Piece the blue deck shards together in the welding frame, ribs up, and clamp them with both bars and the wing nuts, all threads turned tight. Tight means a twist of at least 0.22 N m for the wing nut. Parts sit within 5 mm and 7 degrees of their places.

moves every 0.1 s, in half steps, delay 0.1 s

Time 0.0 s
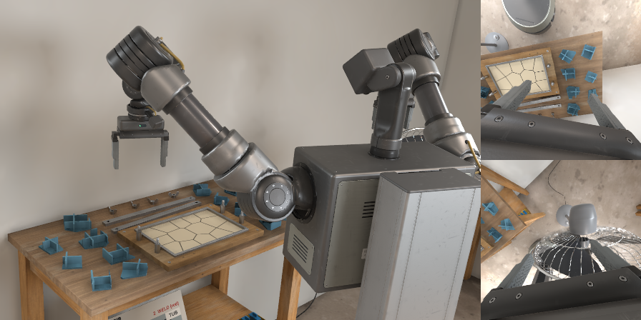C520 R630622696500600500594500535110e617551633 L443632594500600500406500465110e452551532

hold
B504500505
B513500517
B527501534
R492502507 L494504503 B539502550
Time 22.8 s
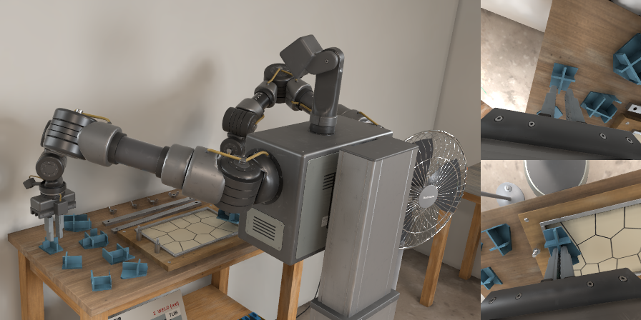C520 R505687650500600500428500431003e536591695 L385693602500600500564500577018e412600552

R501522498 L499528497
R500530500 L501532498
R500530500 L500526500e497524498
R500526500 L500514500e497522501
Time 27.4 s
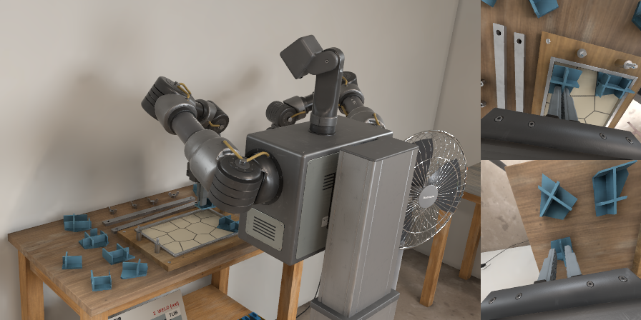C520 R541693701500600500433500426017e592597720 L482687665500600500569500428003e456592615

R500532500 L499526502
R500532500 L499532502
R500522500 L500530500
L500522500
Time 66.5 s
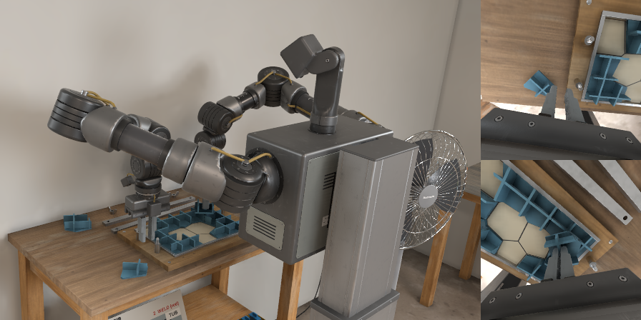C520 R486686658499600500490499600003e531593690 L449684594500600500580500560017e415589551

R515502364499418497500e443486418 L487544426498582499500
R514502389500428500500e455488429 L493534459498550499500
R511502428498450499500e472494452 L497518485500522500500
R506504464497472501500
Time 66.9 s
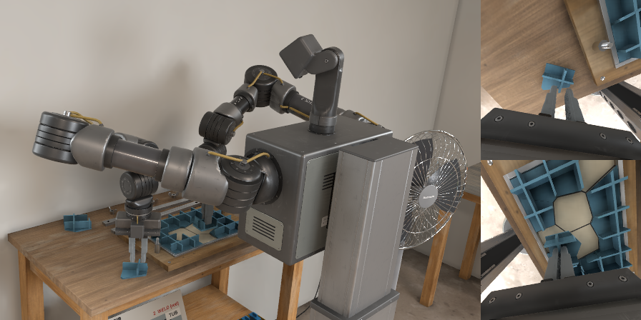C520 R488687629500600501436500577003e521591676 L446692578501600500600499505017e412597536

hold
L501498503499500502500
R500500500
hold
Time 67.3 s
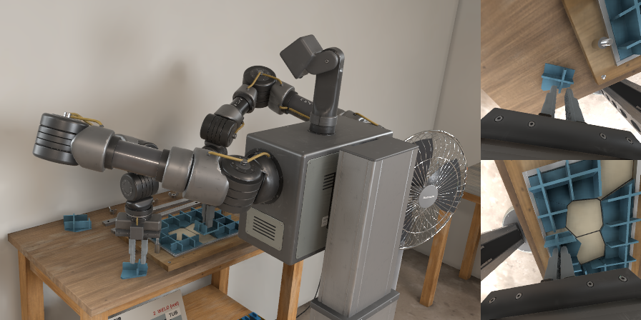C520 R489687627500600500431500572003e519591673 L446693578500600500600500504017e412598535

hold
R500500500 L500502500
R500502500502500501500 L500504500
R500504500 L498508499
R500508500 L498508499
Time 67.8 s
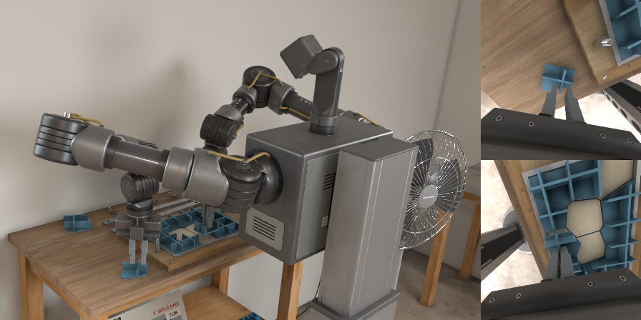C520 R489687627500600500431500572003e519591673 L446693578500600500600500504017e412598536

R500510500 L500508500
R500512500 L502508501
R500512500 L502510501
R500512500 L500510500
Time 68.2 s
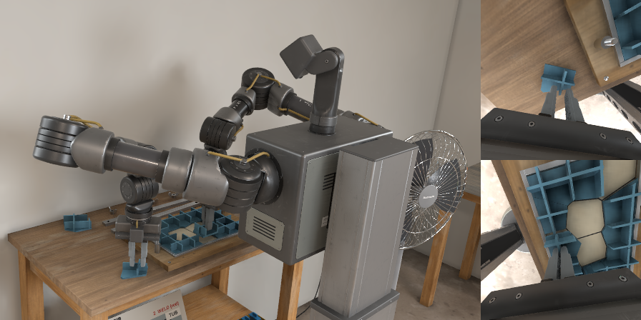C520 R489690627500600500431500572003e518592672 L446695578500600500600500504017e411599536

R500512500 L500508500
R500512500 L501508498
R500512500 L501508498
R500510500 L500508500
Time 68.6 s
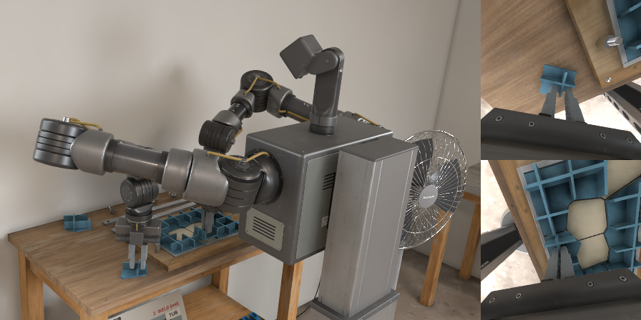C520 R489692627500600500431500572003e518594672 L446697578500600500600500504017e411600537

R500510500 L500508500
R500512500 L500508500
R504510497 L500508500
R506508494 L500508500
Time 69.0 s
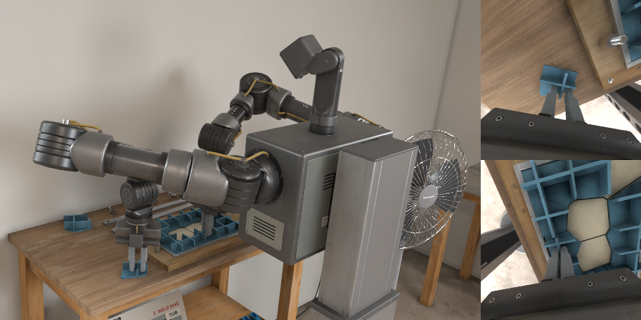C520 R489694627500600500431500572003e517596672 L446698578500600500600500504017e411602537

R506504494 L502508501
hold
hold
hold
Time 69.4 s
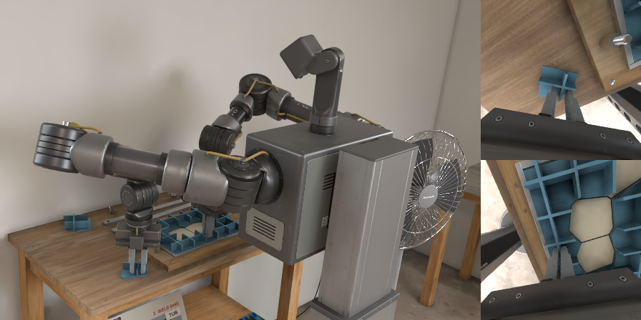C520 R489695626500600500431500572003e517597672 L446700578500600500600500504017e411603537

R503500499500500500514 L500498500500500500483
hold
hold
R500500500
R500498500 L500498500
